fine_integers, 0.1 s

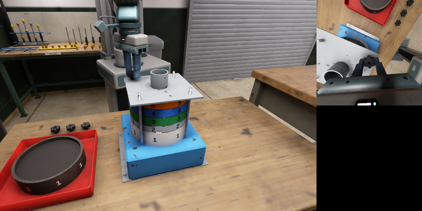R 447 -157 275, 0 0 -100, -99 -17 0, 33. Base. Camera 942 -387 461, -72 48 -50, 55 83 1
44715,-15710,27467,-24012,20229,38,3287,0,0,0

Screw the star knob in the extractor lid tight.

44775,-16043,27559,-18142,25739,-90,20,-6,0,-3
